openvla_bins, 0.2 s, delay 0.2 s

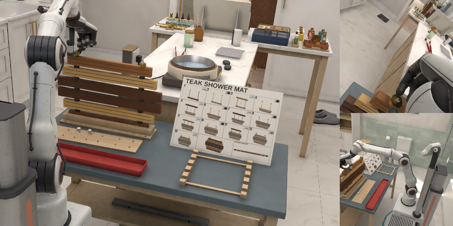R -396 -247 1805, -7 91 41, 28 -38 88, 16, tips 26 40 155, 25 91 156, 9 63 99, -14 59 88, -30 58 80. Base. Camera 856, 7 -91 -41

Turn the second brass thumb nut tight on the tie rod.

128 128 128 128 128 128 13 123 132 128 133 124 128 128 128 128 128 128 128 128 128 128 128 128 128
